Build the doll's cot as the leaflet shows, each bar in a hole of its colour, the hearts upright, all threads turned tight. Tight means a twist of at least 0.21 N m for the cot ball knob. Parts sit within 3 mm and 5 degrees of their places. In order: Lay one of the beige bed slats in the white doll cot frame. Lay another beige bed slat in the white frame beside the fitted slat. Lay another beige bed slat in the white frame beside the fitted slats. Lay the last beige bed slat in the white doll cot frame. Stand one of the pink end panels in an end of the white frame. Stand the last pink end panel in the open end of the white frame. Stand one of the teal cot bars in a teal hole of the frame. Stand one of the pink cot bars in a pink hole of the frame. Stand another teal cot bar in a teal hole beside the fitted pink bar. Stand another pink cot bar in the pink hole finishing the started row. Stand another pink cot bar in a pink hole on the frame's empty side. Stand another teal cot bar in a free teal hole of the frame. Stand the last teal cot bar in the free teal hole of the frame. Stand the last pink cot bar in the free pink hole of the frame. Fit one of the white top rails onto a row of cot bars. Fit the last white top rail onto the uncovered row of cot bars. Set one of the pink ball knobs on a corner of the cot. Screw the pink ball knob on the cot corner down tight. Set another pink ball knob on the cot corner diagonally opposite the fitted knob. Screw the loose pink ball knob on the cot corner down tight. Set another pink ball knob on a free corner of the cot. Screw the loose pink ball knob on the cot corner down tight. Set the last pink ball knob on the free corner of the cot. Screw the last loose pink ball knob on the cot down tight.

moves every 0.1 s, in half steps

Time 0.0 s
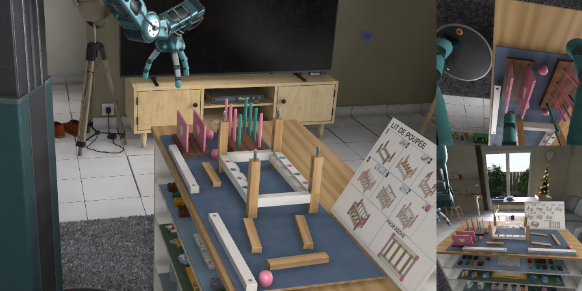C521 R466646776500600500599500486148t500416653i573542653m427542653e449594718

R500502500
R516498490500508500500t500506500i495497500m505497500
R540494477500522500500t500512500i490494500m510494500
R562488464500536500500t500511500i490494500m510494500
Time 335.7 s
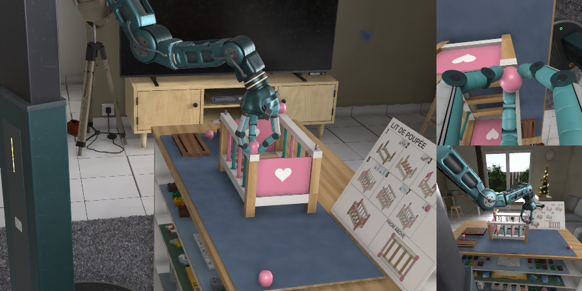C521 R530647626494600502408494538023t500482650i518510651m482511652e461595667

Rt500511495i479490489m522489488
Rt500504498i493497497m508496497
Rt500499500i501500500m499500500
Rt500499500
Rt500498500i501501500m499501500
Rt500498500i501501500m499501500
R500502500t500494500i505503500m495503500
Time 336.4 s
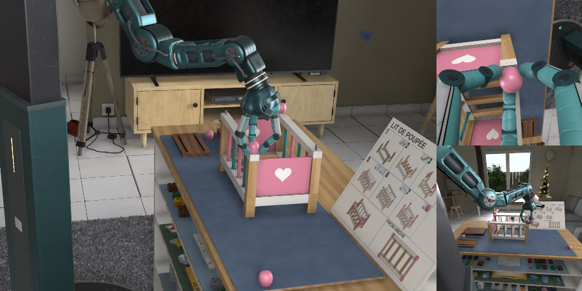C521 R530648626493600503408493539029t500480651i520512652m479512652e462595666

Rt500493501i505503500m495503500
Rt500493501
Rt500496501
R500498500500500498500t500497501
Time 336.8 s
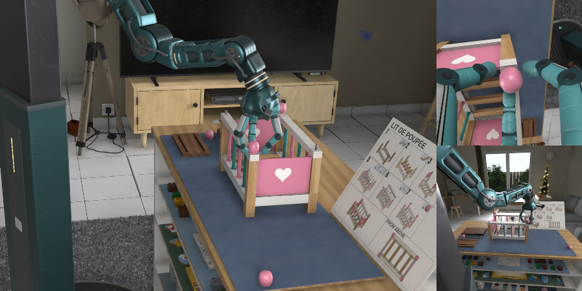C521 R529647626493600503408493539041t500472652i525515652m474515653e462595666

R498480502496500493500
R496464509494498489500
R493466542500492498500
R488476576506484507500
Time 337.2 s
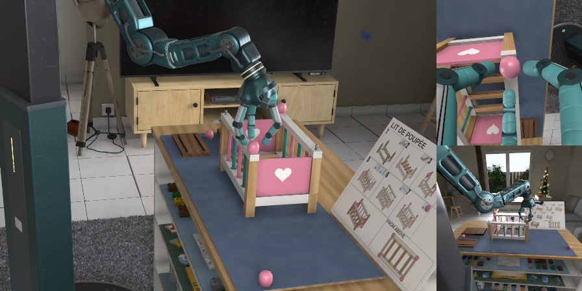C521 R529641629498600501407498537043t500470652i525515652m474515653e459598669

R488486597508478508500
R486492603508474507500
R486498605507470503500
R486502605506468501500
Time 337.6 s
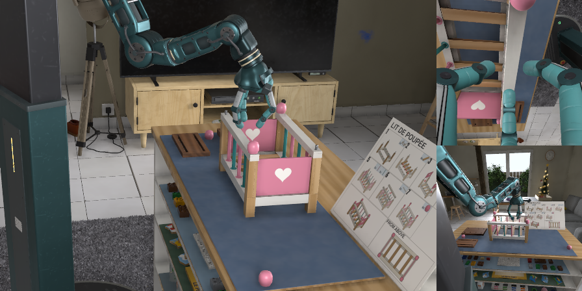C521 R526639651493600504402492518043t500470652i525515652m474515653e455602678

R486506605508464498500
R488510605508460498500
R488514605508458498500
R488516605510458498500
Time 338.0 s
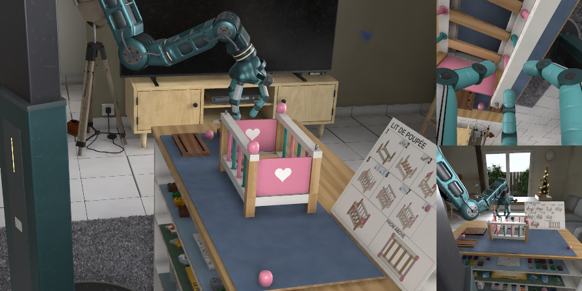C521 R523640675493600507401493489043t500470652i525515652m474515653e450606685

R490516605510458498500
R488516605510458498500
R489514607510456498500
R488516605509456496500
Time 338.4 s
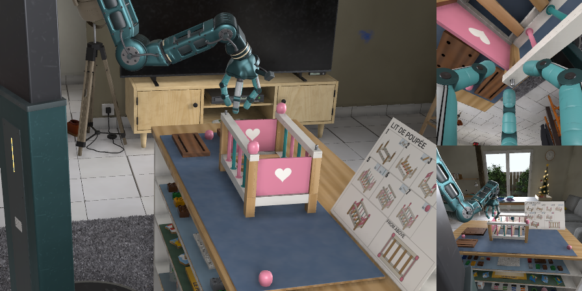C521 R520643695492599510408496461043t500470652i525515652m474515653e447607691

R488516605509458496500
R488518605509460496500
R485526601509464496500
R482534598507468496500
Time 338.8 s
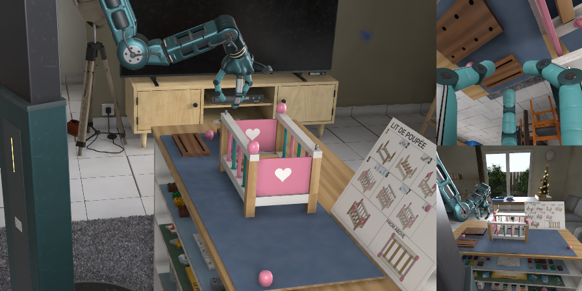C521 R517647721491599513427503432043t500470652i525515652m474515653e446608696

R478542595507472496500
R475550591505476497500
R474558586503484497500
R470564580503488497500
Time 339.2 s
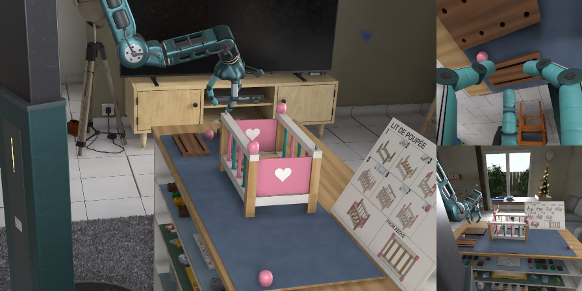C521 R513655739490598515440506421043t500470652i525515652m474515653e444608701

R470570576504490499500
R470572576504492499500
R471568574503494497500
R472566568503494497500
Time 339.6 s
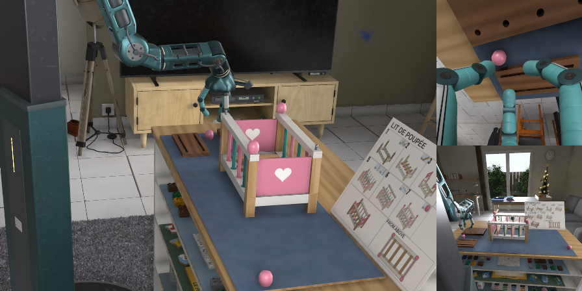C521 R505672757490598516446508416043t500470652i525515652m474515653e442608705

R482556547
R491544524502498500500
R498526511
R498512502
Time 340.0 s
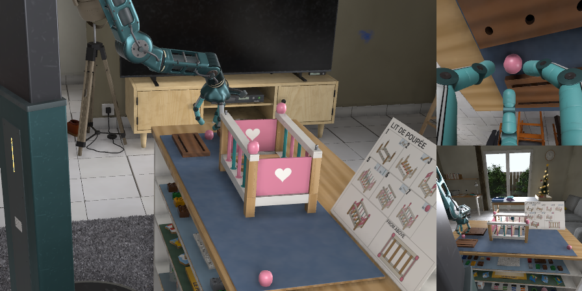C521 R502681764490598516448509415043t500470652i525515652m474515653e444607709

R500504500
hold
hold
hold
R500524500
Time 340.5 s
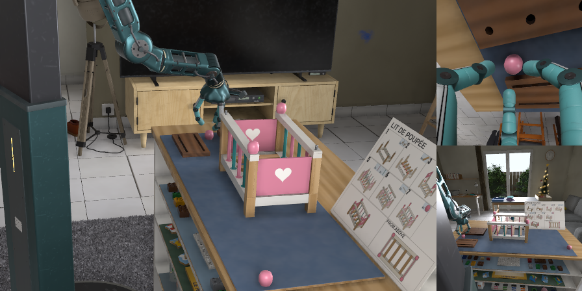C521 R502681765490598517448509415043t500470652i525515652m474515653e444607709

R500544500
R500550502
R502542502
R502526502
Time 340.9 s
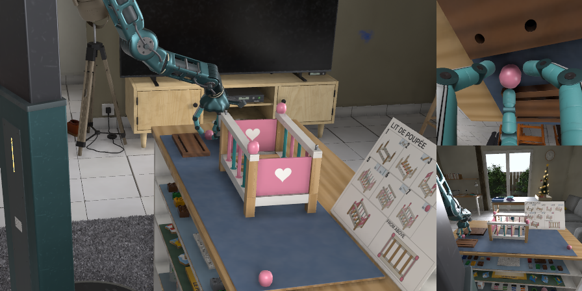C521 R502690765490598517448509415043t500470652i525515652m474515653e448605711

hold
R500504500
hold
hold
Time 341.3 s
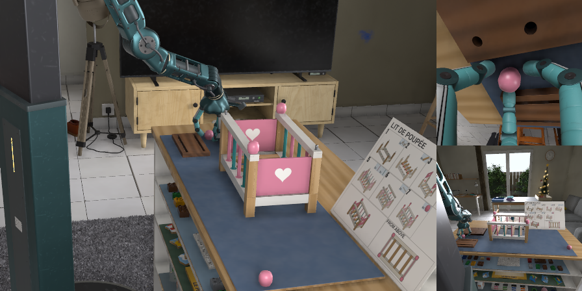C521 R502691765490598517448509415043t500470652i525515652m474515653e449604712

hold
R500504502
hold
R500504502
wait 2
Rt500505500i496498501m505497500
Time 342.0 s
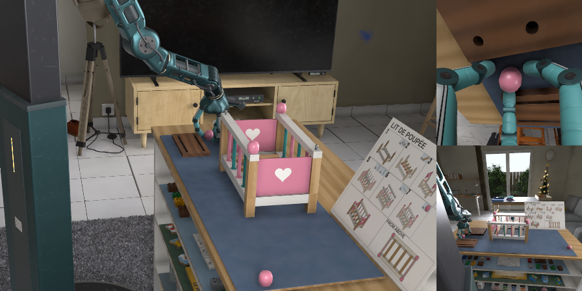C521 R502691765490598517448509415043t500470652i525515652m474515653e449604712

Rt500511500i491495500m510495500
Rt500503499i497498499m504498499
Rt500506498i492495497m509495497
Rt500509496i488493494m513493494
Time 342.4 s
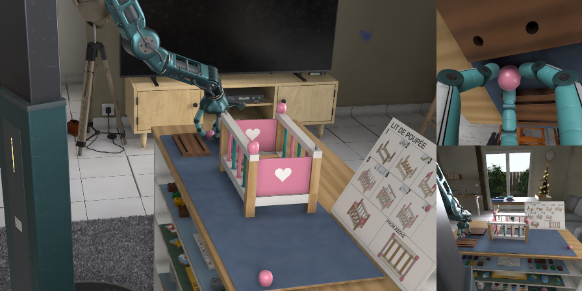C521 R502691765490598517448509415028t500477652i520511651m481511652e449604712

Rt500511496i487492494m513492494
R502492500
R502474500
R500452500
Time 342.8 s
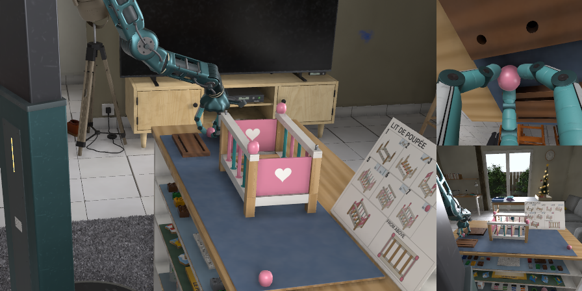C521 R502688765490598517448510415024t500479651i518510651m483510651e447605711

R500430500
R500414500
R500410500
R500422500
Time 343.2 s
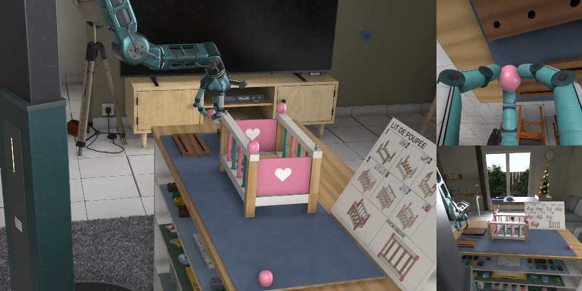C521 R502673765491598517448510415024t500479651i518510651m483510651e442608707

R500446500
R500468502
R502486502
R502496502500498500500
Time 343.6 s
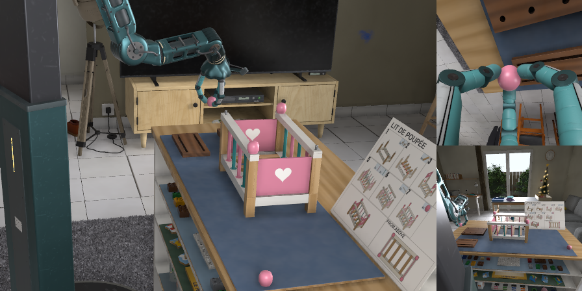C521 R502662765491598517448509415024t500479651i518510651m483510651e441608707

hold
hold
hold
B497500496
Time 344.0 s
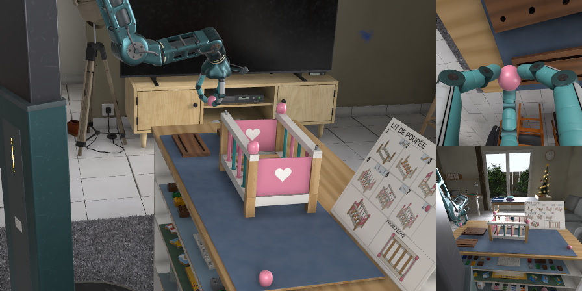C521 R502661765490598517449509415024t500479651i518510651m483510651e442608707

B488500484
B475501468
R497498495 B463502452
B453502441
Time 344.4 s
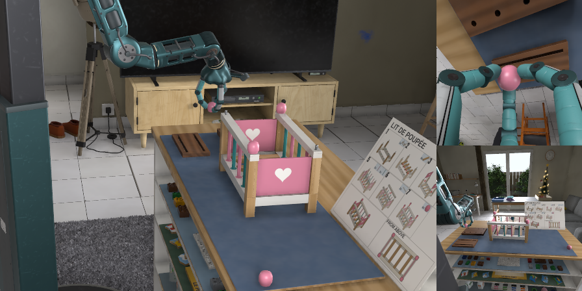C521 R502662747492598517439509421024t500479651i518510651m483510651e436608698

R494496491 B448503435
B446503432
R500504502500502500500 B448503434
B454503442
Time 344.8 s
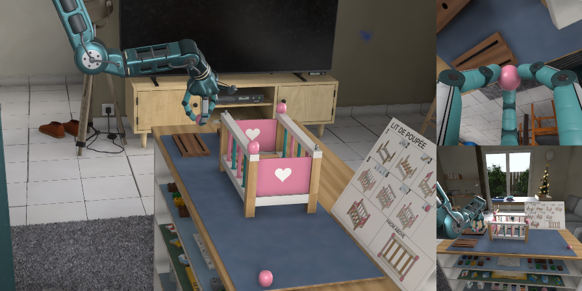C521 R493661712496598519424510435024t500479651i518510651m483510651e419608678

B464502453
R503504503 B475501468
B487501485
R506506507498498500500
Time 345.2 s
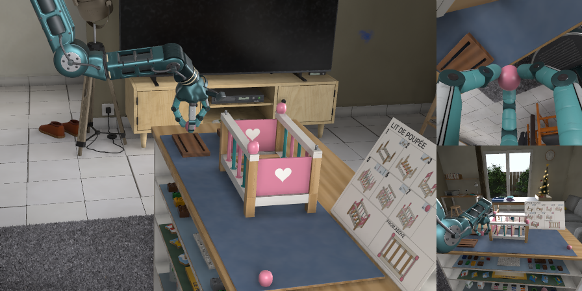C521 R487661699498598519419510442024t500479651i518510651m483510651e409608670

hold
hold
hold
hold
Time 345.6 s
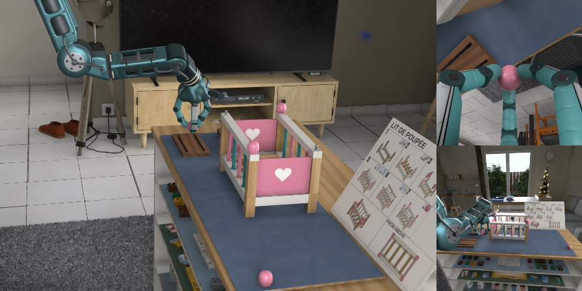C521 R488662700497598519420509441024t500479651i518510651m483510651e410608670

R516484497500480498500 B500500500
R538468496498460498500
R553454499498450498500
R557448498498448500500
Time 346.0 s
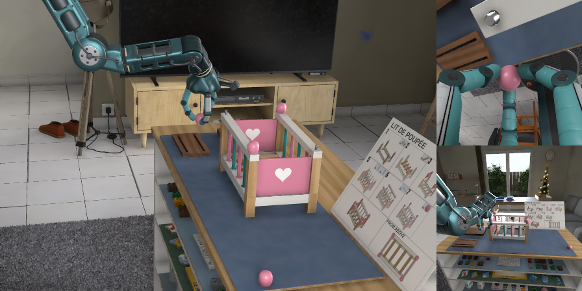C521 R496654700494599516441509420024t500479651i518510651m483510651e421603670

R556444496498448500500
R554442496500448500500
R553448497500448502500
R553460499500452502500
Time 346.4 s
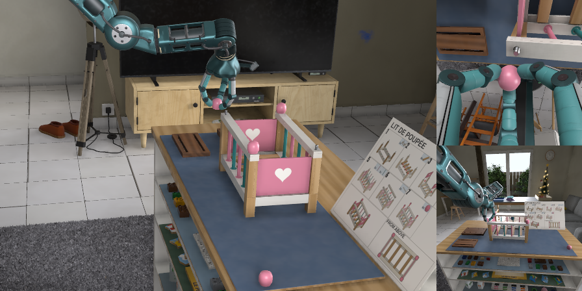C521 R506643699488599512471508405024t500479651i518510651m483510651e442588671

R541488501502466502500
R525512503502480500500
R511518502500490500500
R502510502
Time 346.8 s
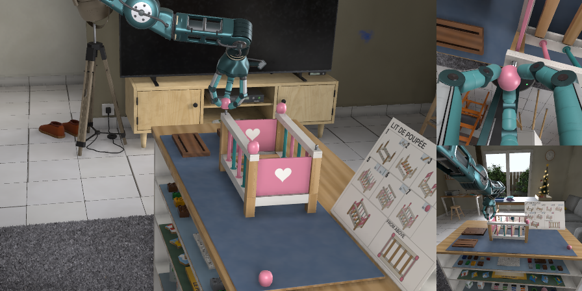C521 R512642699485598511490509401024t500479651i518510651m483510651e454574671

R500504500500498500500
hold
hold
hold
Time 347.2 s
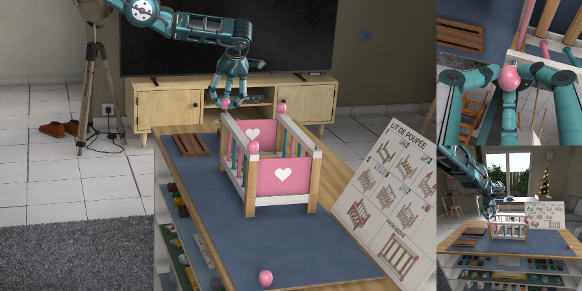C521 R512642699485598510490509401024t500479651i518510651m483510651e455573671

R506508501
R508510500
R506510499
R504510499
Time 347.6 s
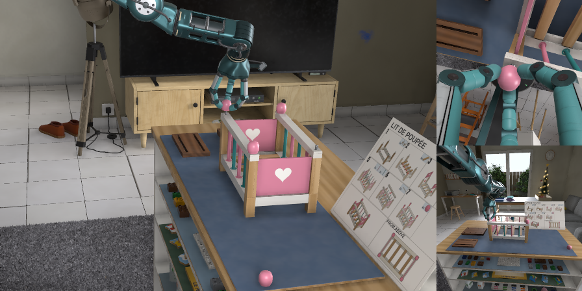C521 R513644699485598510490509401024t500479651i518510651m483510651e457569671

R502512500
R502514502
R502514502
R502512502e511474502
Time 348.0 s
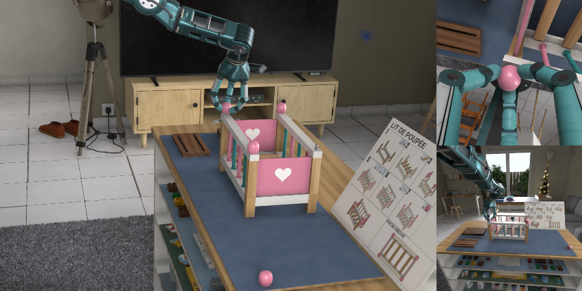C521 R513646699485598510490509401024t500479651i518510651m483510651e459565672

R504510501500508500500e487522499
R502506502500516500500i489495496m512494494e465564497
R502506500500520500500
R502506500500536500500i489495496m513494494
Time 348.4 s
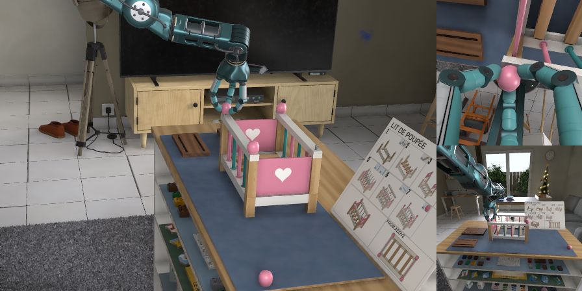C521 R513646699487598512478509403024t500479651i518510651m482510652e454573671

R502506500500554500500i489495496m512494494
R500506500500566500500i489495496m513493494
R500506500500578500500i489495496m513493494
R498506502500588500500i489495496m513494494
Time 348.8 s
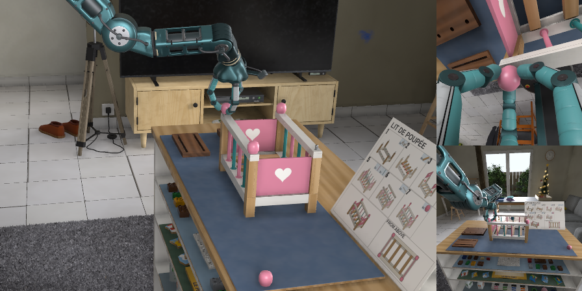C521 R513646699494598517432509427024t500479651i518510651m482510652e440590671

R498506502500592500500i489495496
R500506502500586500500i488495495m513494494
R500506502502554498500i488495495m513494494
R502506502502522498500i488495495m513494494
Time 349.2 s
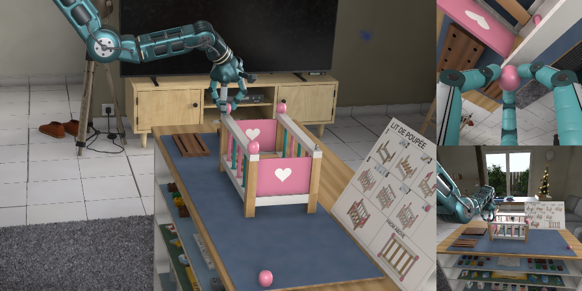C521 R513646699504598518406510467024t500479651i518510651m483510651e429598673

Ri488495495m513494494
Ri488495495m513494494
R503506503500500500500t500506498i491496497m510495496
R503506503498496500500t500502499i497499499m503498499
R503506503492486502500t500499500i501500500m499500500
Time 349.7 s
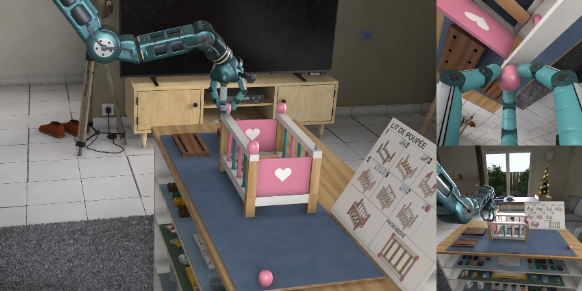C521 R513646699504598517406509468025t500479651i518510651m482510652e429598674

R503506505478452503500t500499500
R504506507466418503500t500498500i501501500m499501500
R504502507464400504500t500498500i501501500m498501500
R503500505467396507500
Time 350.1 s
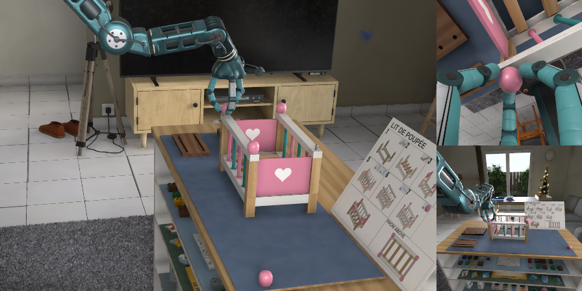C521 R513647699498600499428498431029t500477651i520512652m480511652e438592677

R503500503471392508500
R502500502477392509500
R500502500485394507500
R500502500493394504500
